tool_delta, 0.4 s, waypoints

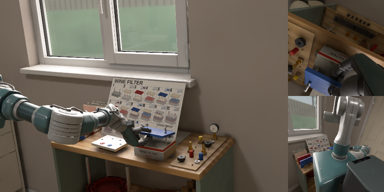R -24 591 1480, 74 14 65, -8 99 -12, 9, tips 15 34 125, 24 58 126, 7 58 125, -10 43 56, -22 42 51. Base. Camera 701, -2 27 96, 100 7 0

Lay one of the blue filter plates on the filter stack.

R501520497497500500508t500497499i500505500m499506499r500499503l500499503
